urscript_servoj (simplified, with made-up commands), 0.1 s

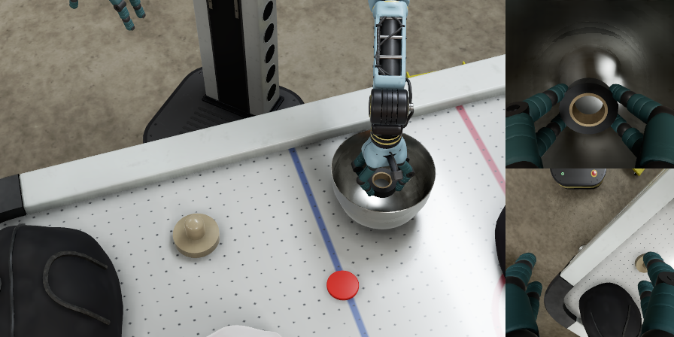R joints 130 -10 -120 63 -38 81 148, 462 87 1155, 0 0 -100, 0 100 0, 112, tips 19 -66 131, 19 66 131, -19 66 131, -19 -66 131. L joints 17 74 -29 58 81 -69 106, 385 652 845, 5 4 -100, 64 -77 0, 41, tips 19 27 130, 19 -30 131, -19 -31 131, -19 29 131. Torso joints 753. Camera 1348 971 2264, -49 -32 -81, -49 87 -5
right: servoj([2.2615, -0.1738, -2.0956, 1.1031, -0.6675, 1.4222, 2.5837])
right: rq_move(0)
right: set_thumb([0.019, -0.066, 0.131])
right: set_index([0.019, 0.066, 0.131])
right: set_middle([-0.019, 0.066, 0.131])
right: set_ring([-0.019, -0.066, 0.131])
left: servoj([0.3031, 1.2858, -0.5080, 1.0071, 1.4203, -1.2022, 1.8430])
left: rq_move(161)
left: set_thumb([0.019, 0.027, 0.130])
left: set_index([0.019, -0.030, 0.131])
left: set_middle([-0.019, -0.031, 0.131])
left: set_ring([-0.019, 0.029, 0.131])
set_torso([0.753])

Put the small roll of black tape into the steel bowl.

left: servoj([0.3537, 1.1628, -0.5353, 0.8684, 1.3461, -1.1460, 1.7858])
left: rq_move(195)
left: set_thumb([0.018, 0.003, 0.122])
left: set_index([0.019, 0.008, 0.115])
left: set_middle([-0.019, 0.007, 0.115])
left: set_ring([-0.019, -0.008, 0.114])
